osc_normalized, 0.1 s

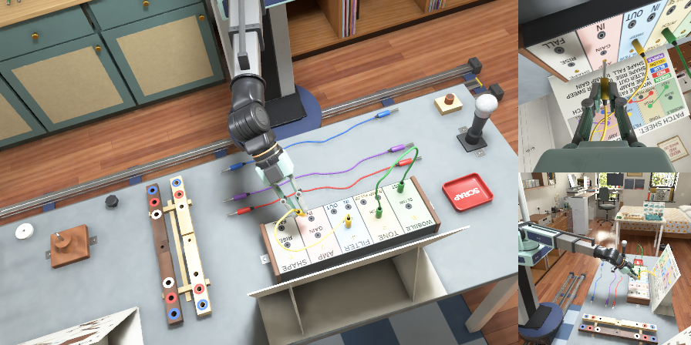R 874 -113 947, 66 23 -71, 3 94 33, 13. Base. Camera 1392 -210 1903, -56 3 -83, 26 96 -14

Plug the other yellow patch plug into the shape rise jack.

[0.026, -0.053, -0.017, -0.094, -0.053, -0.009, 1.00, 0.000, 0.000, 0.000]
